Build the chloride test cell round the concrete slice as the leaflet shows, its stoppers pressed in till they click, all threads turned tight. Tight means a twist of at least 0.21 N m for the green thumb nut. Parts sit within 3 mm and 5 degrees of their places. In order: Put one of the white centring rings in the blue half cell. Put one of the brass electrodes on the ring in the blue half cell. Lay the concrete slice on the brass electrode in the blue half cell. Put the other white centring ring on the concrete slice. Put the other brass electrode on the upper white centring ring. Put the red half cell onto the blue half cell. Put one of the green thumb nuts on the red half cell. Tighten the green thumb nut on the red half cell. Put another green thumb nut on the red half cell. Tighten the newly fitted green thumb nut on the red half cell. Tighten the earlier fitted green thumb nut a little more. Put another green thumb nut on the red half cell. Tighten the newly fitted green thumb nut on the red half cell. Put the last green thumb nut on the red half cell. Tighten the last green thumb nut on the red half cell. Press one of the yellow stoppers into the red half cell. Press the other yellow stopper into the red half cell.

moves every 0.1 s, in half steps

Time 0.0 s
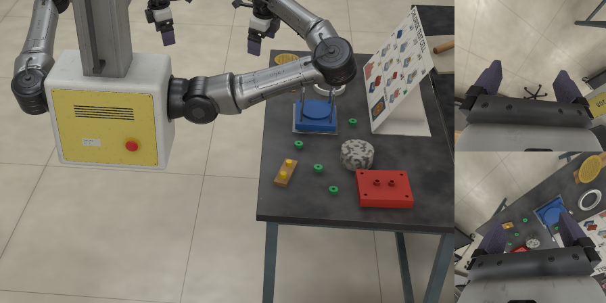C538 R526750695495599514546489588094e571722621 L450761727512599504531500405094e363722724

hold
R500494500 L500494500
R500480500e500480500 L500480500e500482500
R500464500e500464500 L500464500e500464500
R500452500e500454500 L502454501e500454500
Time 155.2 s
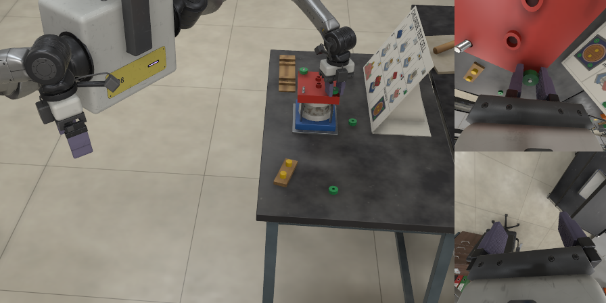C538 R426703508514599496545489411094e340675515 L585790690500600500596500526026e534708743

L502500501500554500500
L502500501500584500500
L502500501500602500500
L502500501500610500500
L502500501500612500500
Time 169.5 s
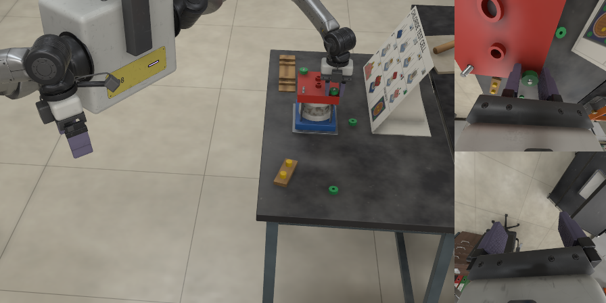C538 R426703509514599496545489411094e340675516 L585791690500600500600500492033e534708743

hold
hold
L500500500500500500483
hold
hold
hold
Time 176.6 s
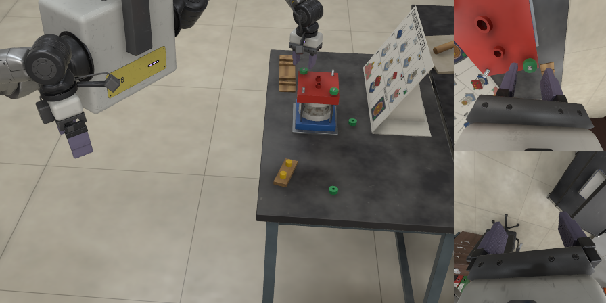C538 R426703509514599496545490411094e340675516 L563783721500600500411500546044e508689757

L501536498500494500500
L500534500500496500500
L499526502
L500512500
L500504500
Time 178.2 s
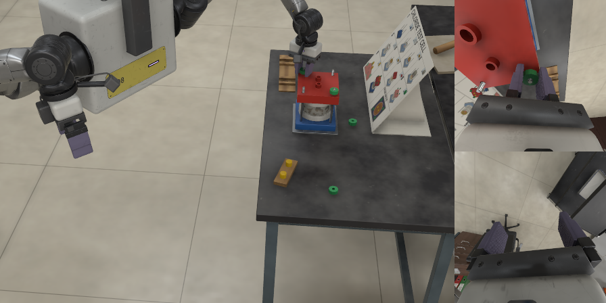C538 R426703509514599496545490411094e340675516 L564791721500600500419500558025e512692756

L500500500500602500500
L500500500500610500500
L500500500500606500500e499502502
L500500500500594500500
L500500500500560500500
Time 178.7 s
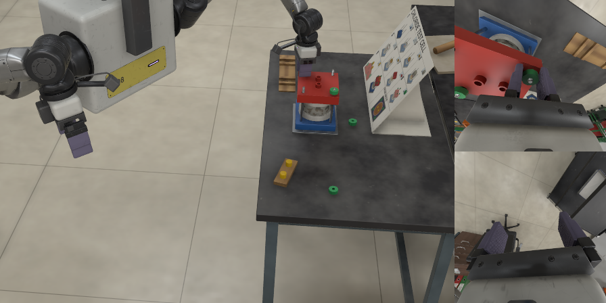C538 R426703508514599496545489411094e340675516 L564791721500600500493500600027e512691756

hold
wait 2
L500500500500502500510
L500500500500502500508
hold
hold
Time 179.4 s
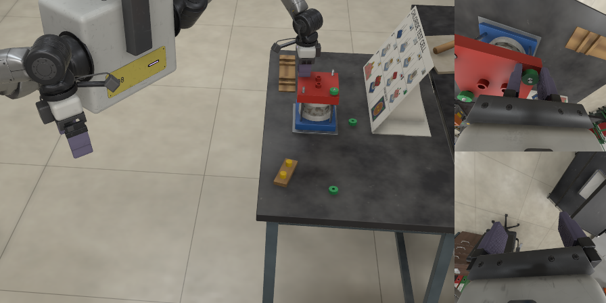C538 R426703509514599496545490411094e340675516 L564791721500600500498500600035e512691756

hold
hold
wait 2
L498488499
L499470497500498500509
L501452487499492497500
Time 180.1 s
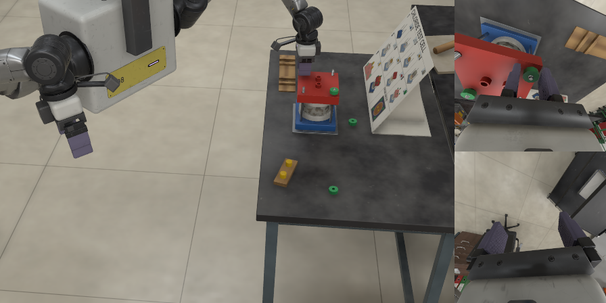C538 R426703508514599496545489411094e340675516 L563788721500600500498500600035e511690757

L502440469498486496500
L504452446494476494500
L504470430493468491500e504510500
L506486420492466490500
L506496417490464489500
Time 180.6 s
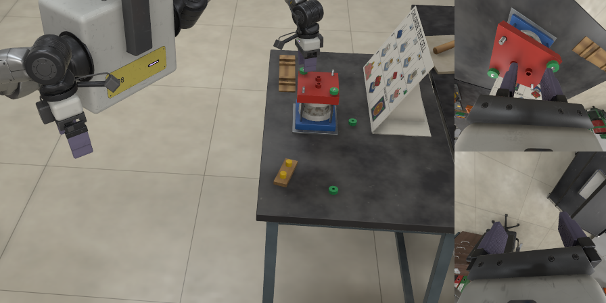C538 R426703509514599496545490411094e340675516 L564777706507600496475505597044e510690757

L505500419489464491500
L505502419489464491500
L506506420489464491500
L505508421488464493500
L504512423485464493500
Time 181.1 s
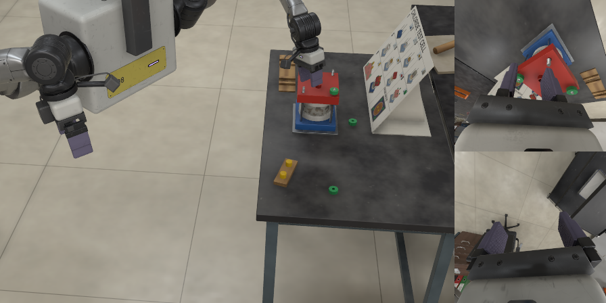C538 R426703509514599496545489411094e340675516 L566778684518598490445518582044e521698752

L506514424485464493500
L506518424485464493500
L506522424485464493500
L505526426483464494500
L504530428483464494500
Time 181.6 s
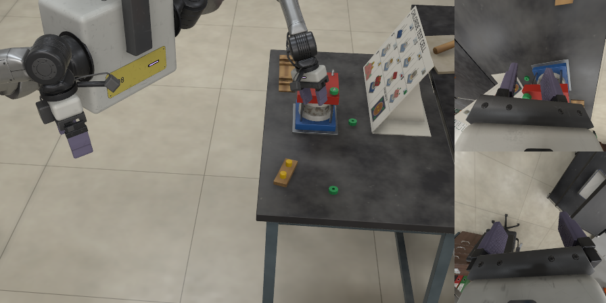C538 R426703509514599496545489411094e340675516 L567784663528595484423532556044e534708743

L506532429483466494500
L506534429481466496500
L506536429481466496500
L503538429481466496500
L503538429479466497500
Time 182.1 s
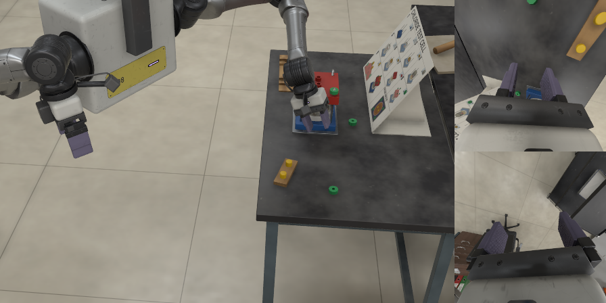C538 R426703509514599496545489411094e340675516 L569793644538590479412542523044e545721729

L504536430479468497500e530546443
L506536429479468497500
L506536429478468498500
L503536432478470498500
L504532439479474497500
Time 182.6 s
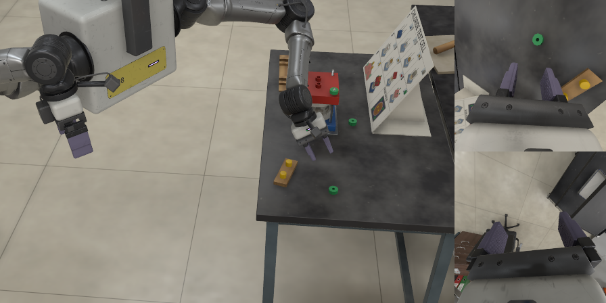C538 R426703508514599496545489411094e340675516 L570803624547584474412545487044e551735713

L502524454484480500500
L501514471488488500500
L501506487496494500500
hold
hold
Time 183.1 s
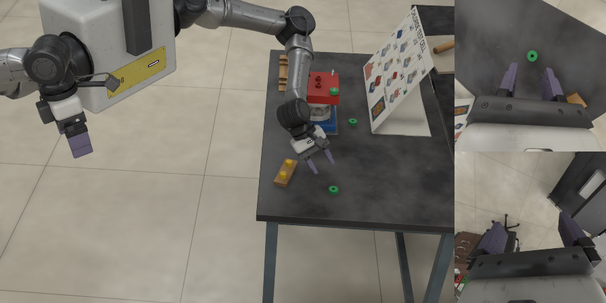C538 R426703509514599496545489411094e340675516 L570807617550582472414544473044e552741707

hold
L503506499502500504500
L507512497505500510500
L513518494511500521500
L516524493514500527500
L517526491516500528500
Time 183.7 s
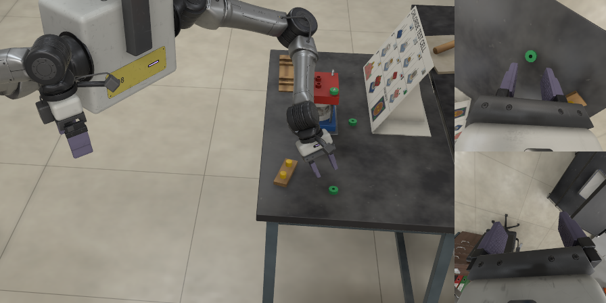C538 R426703509514599496545489411094e340675516 L573811616539590478409533476044e553741703

L514528492517500529500e515496460
L514528492516500531500
L517526491516498531500
L515528490516498531500
L512530491516500528500
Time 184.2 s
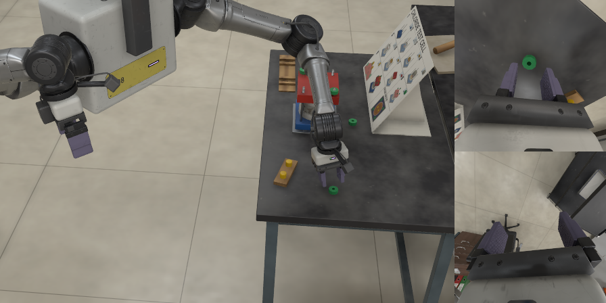C538 R426703509514599496545489411094e340675516 L577819614511599494403510479044e556742691

L510534495511500521500
L507534497508500514500
L503530499
L500524500
hold
